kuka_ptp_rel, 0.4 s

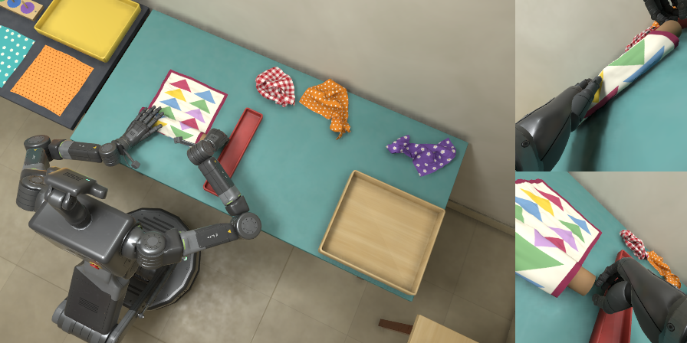R joints 70 48 -57 117 45 -88 56, 526 -192 45, 0 0 -100, 100 2 0, 15, tips 15 32 124, 21 61 125, 3 62 125, -13 62 121, -27 64 109. L joints 44 41 -65 129 -11 -70 68, 487 83 -13, 50 -11 -86, -84 18 -51, 30, tips 56 -104 75, 27 -144 97, 4 -153 102, -18 -145 98, -40 -123 85. Torso joints 187. Base. Camera 75 -577 1626, 26 11 -96, 42 -91 1

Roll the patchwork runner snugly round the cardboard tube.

R: PTP_REL {A1 0.08, A2 -0.88, A3 -0.25, A4 0.36, A5 -0.49, A6 -0.82, A7 0.79}
L: GRIP(29.4)
